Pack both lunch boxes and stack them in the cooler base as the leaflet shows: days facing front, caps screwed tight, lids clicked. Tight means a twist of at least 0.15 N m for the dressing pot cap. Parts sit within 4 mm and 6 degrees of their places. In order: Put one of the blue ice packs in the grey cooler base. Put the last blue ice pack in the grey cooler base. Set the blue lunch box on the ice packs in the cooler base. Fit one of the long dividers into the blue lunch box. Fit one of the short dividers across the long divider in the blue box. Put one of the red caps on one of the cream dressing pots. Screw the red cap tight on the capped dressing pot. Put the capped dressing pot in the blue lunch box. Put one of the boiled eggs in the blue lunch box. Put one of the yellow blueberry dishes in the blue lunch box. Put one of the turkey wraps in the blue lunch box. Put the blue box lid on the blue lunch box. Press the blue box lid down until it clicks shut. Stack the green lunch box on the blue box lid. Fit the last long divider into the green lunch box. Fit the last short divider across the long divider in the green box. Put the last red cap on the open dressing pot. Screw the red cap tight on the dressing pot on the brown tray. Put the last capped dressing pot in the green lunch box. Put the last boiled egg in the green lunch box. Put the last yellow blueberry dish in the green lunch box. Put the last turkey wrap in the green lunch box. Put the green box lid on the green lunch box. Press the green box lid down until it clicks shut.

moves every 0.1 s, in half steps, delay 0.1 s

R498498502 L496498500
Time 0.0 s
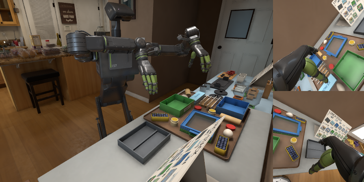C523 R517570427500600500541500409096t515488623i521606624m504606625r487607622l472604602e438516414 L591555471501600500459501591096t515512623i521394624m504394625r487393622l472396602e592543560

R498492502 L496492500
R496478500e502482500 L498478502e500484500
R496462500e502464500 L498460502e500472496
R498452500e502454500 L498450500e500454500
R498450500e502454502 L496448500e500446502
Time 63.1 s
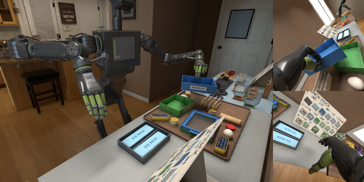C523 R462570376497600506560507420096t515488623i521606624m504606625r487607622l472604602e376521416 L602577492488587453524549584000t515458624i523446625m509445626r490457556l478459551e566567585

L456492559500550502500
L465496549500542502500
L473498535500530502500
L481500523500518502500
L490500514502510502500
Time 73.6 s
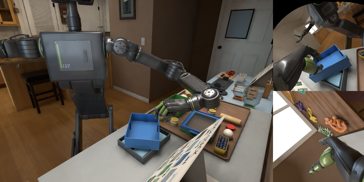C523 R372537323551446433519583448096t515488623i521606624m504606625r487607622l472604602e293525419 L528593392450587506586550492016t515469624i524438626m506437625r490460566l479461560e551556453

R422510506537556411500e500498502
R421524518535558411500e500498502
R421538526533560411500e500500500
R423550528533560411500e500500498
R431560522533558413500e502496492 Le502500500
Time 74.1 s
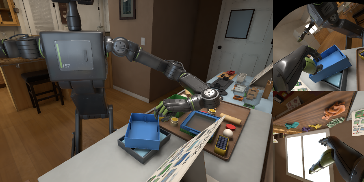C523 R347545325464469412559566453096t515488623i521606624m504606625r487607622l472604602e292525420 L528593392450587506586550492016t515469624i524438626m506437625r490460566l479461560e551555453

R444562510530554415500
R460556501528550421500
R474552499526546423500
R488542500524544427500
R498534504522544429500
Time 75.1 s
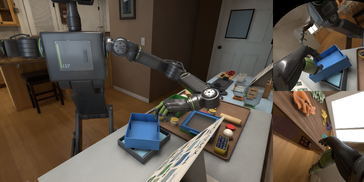C523 R338572331449583477548506413096t515488623i521606624m504606625r487607622l472604602e294523414 L528593392450587506586550492016t515469624i524438626m506437625r490460566l479461560e551555453

R526498507515534454500
R524494505513530458500
R522492505513526464500
R520492505511522468500
R516492504509520474500
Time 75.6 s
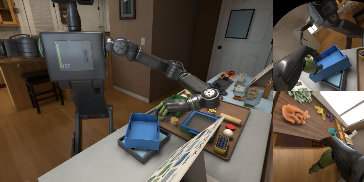C523 R346572333483599500523504403096t515488623i521606624m504606625r487607622l472604602e295522411 L528593392450587506586550492016t515469624i524438626m506437625r490460566l479461560e551555453

R514492504507516480500
R512492502506510484500
R506494500504506490500e500506494
R502496502
hold
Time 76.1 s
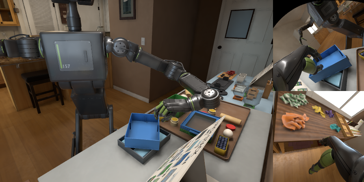C523 R350571333499600507513507401096t515488623i521606624m504606625r487607622l472604602e295522410 L528593392450587506586550492016t515469624i524438626m506437625r490460566l479461560e551555453

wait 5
R498498502
hold
hold
hold
Rr500499500
Ri501500500m501500500r500482501l500495503
Ri502500500r501452490l503467506
Ri502500500m502500500r502438461l507440489
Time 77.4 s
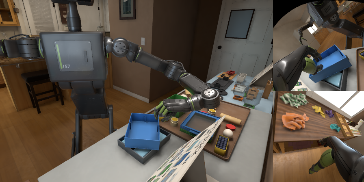C523 R350571333499600507513507401096t515488623i522605624m504606625r488595623l472601604e295523411 L528593392450587506586550492016t515469624i524438626m506437625r490460566l479461560e551556453

Rr502457449l507443460
Rr501483462l502471455
Rr501498481l500496472
Rl500502489
Rr500500496
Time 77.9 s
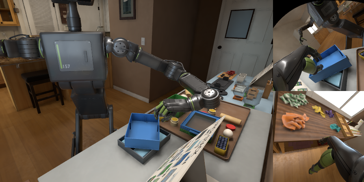C523 R350571333499600507513507401096t515488623i523606624m506606625r490540569l478539563e295523411 L528593392450587506586550492016t515469624i524438626m506437625r490460566l479461560e551556453

Rl501500497 B497502507
B490506519
B482510534
L504498508 B475514547
B470517557
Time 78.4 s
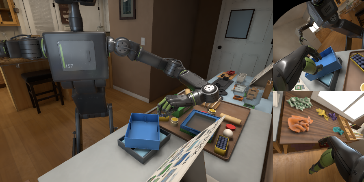C523 R361571333499600507520507402096t515488623i523606624m506606625r490540567l479539560e299523408 L534592405450587502587550498016t515469624i524438626m506437625r490460566l479461560e553555465

R502496506500502500500 B465518565
B463519570
B462520572
B463520570
B465518566
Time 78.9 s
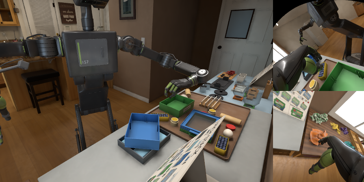C523 R401571344497600506543507410096t515488623i523606624m506606625r490540567l479539560e321523400 L550593457451587489584550520016t515469624i524438626m506437625r490460566l479461560e553555517

B469516558
R496500498 B475514547
B482510535
B489506521
hold
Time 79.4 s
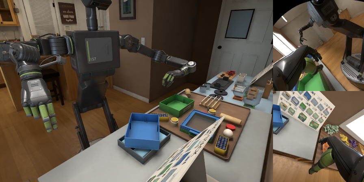C523 R426570357496600505559507420096t515488623i523606624m506606625r490540567l479539560e340523397 L552592496454587480579550535016t515469624i524438626m506437625r490460566l479461560e543556558

hold
R516506504500494498500t500502501i500497501m500498500 L502474494500498500500 B500500500
R531510519498488498500t500512501i500485501m500488500 L502450494502492498500
R545512533494484496500t500511501 L506436490504474492500
R551516537494482494500t500513501i501489500m500488500 L509432482506458488500
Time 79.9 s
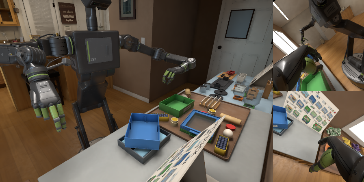C523 R432573359496600504564506424087t515495624i523595626m506599625r490540567l479539560e343523395 L553586495457588479578548541016t515469624i524438626m506437625r490460566l479461560e542553563

R557518540494478494500t500512500i501490500m500488500 L509440472510450486500
R559522538494476494500t500512500i500489500m500488500 L509452464512446486500
R563522538494476494500t500511500i500489500m500488500 L513458464512444488500
R563522540496478494500t500511500i500488500m500488500 L513462464514444488500
R563522540496478492500t500510500i500488500m500488500e543504475 L513466464516444490500
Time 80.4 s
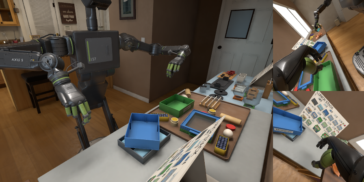C523 R449579370501600499579498439052t515513625i524578626m506580625r490540567l479539560e351525390 L557572487480594473553533578016t515469624i524438626m506437625r490460566l479461560e537545574

R561520540496476492500t500509500i500487500m500488500 L513468464516444492500
R561520540496476492500t500510500i500494500m500488500 L511472464516444494500
R561522540496476492500t500510500i500494500m500495500 L511474462516444494500
R561520538496476492500t500504500m500495500 L513478462518444497500
R561520538496478492500t500505500 L513480460518446499500
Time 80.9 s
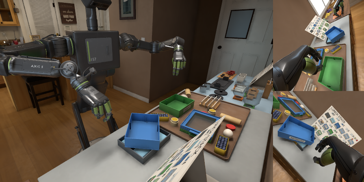C523 R467585381508600496591491459022t515528625i524564626m506565626r490540567l479539560e364528383 L562565477498599484507516598016t515469624i524438626m506437625r490460566l479461560e537541575

R561522540498478490500t500505499i499496499m500496499r500501499 L513484460518446503500
R561520538498478490500t500503500i500499500m500499500 L513488462518444505500
R557518536498478492500 L513492462516442504500
R551518533498480492500e550514493 L513500464516446504500
R541514527498484494500i500501500e542510495 L511520472512458504500
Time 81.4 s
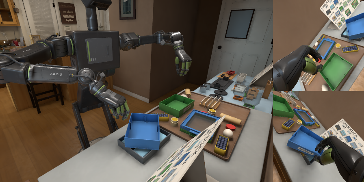C523 R484591391516599497596483479015t515531625i524561626m506562626r490541566l479539559e378534380 L566563466499600500456499590016t515469624i524438626m506437625r490460566l479461560e547521566

R533510523498486494500e532510497 L507540482508470504500
R523508519498490496500 L502538492504484502500
R514504512500494496500 L498524498500494500500
R506500506 L496510502
hold
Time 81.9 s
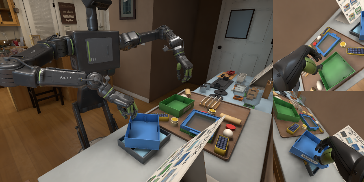C523 R492594396520598498597480489016t515531625i524562626m506562626r490541566l479539559e386536379 L568571463496600505440493580016t515469624i524438626m506437625r490460566l479461560e551510556

R496498500500500500500
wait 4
L496496500
hold
hold
hold
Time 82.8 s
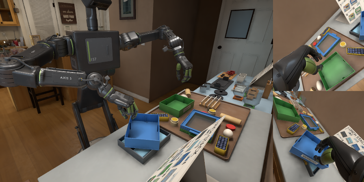C523 R492594396520598498597480489016t515531625i524562626m506562626r490541566l479539559e386536379 L568571463496600505440493580016t515469624i524438626m506437625r490460566l479461560e551510556

R496516498
R494536496498500500500
R494546498
R496544500
R496532500
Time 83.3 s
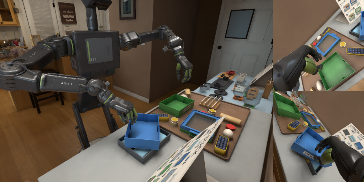C523 R492602395520598497597480489016t515531625i524562626m506562626r490541566l479539559e386540380 L568571463496600505440493580016t515469624i524438626m506437625r490460566l479461560e551510556

R498516500500500498500
R498506500
hold
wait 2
Rt500506500i500494500m500494500
hold
